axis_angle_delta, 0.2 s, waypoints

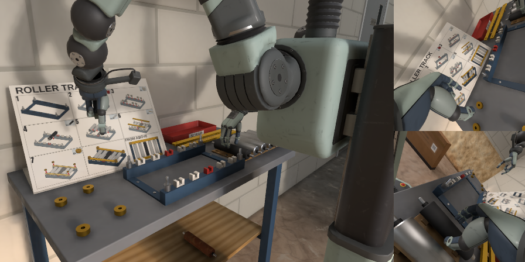R 368 -136 47, -1 0 -100, 0 100 0, 40, tips 13 13 105, 20 65 106, 5 66 105, -8 34 55. L 400 336 193, 0 -1 -100, -91 42 0, 29, tips 13 -11 104, 12 -67 105, 5 -37 62, -8 -34 55. Base. Camera -191 614 375, 67 -68 -29, -71 -71 2

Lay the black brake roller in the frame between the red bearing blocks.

right position: -0.1 0.0 -1.7; rotation: 0.04 0.00 -1.00 0.3; gripper: 4.0; thumb: 0.0 0.0 0.0; index: 0.0 0.1 0.0; middle: 0.0 0.1 0.0; ring: 0.0 0.0 0.0
left position: 0.0 0.0 0.0; rotation: -0.02 -0.02 -1.00 0.6; thumb: 0.0 0.1 0.0; index: 0.0 0.0 0.0; middle: 0.0 0.0 -0.1; ring: 0.0 0.0 -0.1
